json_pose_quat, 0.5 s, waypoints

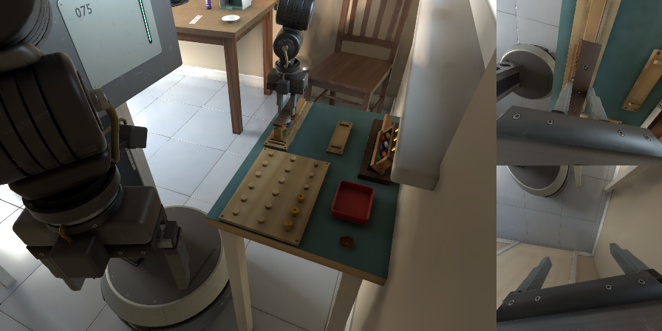R 480 -370 272, 0 0 -100, 88 47 0, 110. L 378 324 69, 0 0 -100, 100 7 0, 27. Camera 696 -455 588, -39 64 -66, 88 48 -5
{"right": {"position": [0.480, -0.370, 0.272], "rotation": [0.000, -0.517, -0.856, 0.000], "gripper": 0.110}, "left": {"position": [0.378, 0.324, 0.069], "rotation": [0.001, 0.680, 0.733, 0.002], "gripper": 0.027}}

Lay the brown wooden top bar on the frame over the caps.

{"left": {"position": [0.378, 0.324, 0.060], "gripper": 0.000}}
